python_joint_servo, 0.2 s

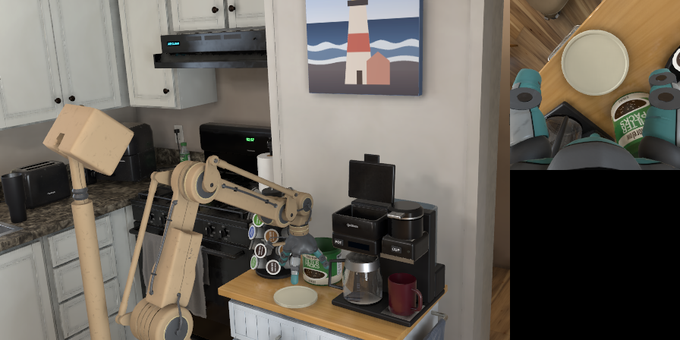R joints 6 25 119 0 90 -26, 572 -57 978, 0 0 -100, 94 34 0, 133, tips 0 -84 117, 73 42 117, -74 43 117. Torso joints 32. Camera -832 -1015 1737, 76 60 -25, 61 -79 -6
arm.servo_j([0.103, 0.429, 2.076, -0.004, 1.573, -0.446])
arm.gripper.move(0.133)
arm.move_thumb(0.000, -0.084, 0.117)
arm.move_index(0.073, 0.042, 0.117)
arm.move_middle(-0.074, 0.043, 0.117)
torso.move(0.032)

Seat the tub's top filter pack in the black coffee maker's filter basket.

arm.servo_j([0.124, 0.438, 1.923, -0.004, 1.573, -0.571])
arm.move_thumb(0.000, -0.080, 0.119)
arm.move_index(0.067, 0.039, 0.120)
arm.move_middle(-0.067, 0.039, 0.120)
